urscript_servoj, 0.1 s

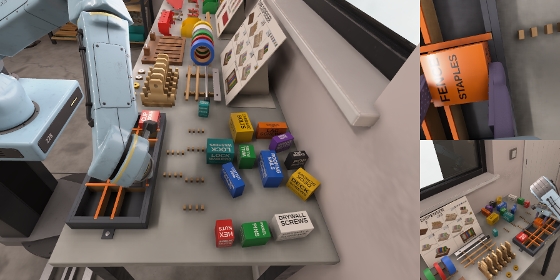R joints 1 58 -50 101 35 94 -19, 505 -197 62, 0 47 -88, 100 0 0, 54. Torso joints 517. Base. Camera 630 -509 510, 5 69 -73, 100 -2 6
servoj([0.0151, 1.0178, -0.8770, 1.7542, 0.6127, 1.6343, -0.3254])
rq_move(64)
set_torso([0.517])
set_base([0.000, 0.000, 0.0000])

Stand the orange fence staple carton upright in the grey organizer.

servoj([0.0097, 1.0366, -0.8887, 1.7565, 0.6278, 1.6422, -0.3438])
rq_move(10)
set_torso([0.518])
